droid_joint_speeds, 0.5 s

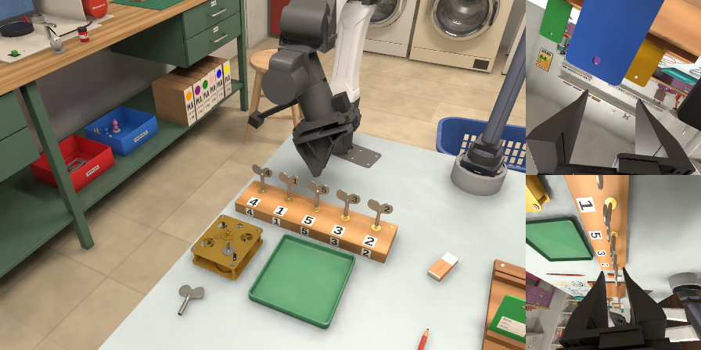R joints 10 -11 115 70 61 -96, 299 -215 119, 0 49 -87, -95 -26 -15, 29. L joints -36 -85 165 26 51 5, 263 311 131, 97 -7 -21, 1 97 -26, 75. Camera 844 100 576, -62 -50 -60, -62 79 -2

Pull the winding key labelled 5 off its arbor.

[-0.02, 0.27, 0.01, -0.17, 0.01, 0.32, 0.73, 0.00, 0.00, 0.00, 0.00, 0.00, 0.00, 0.00]
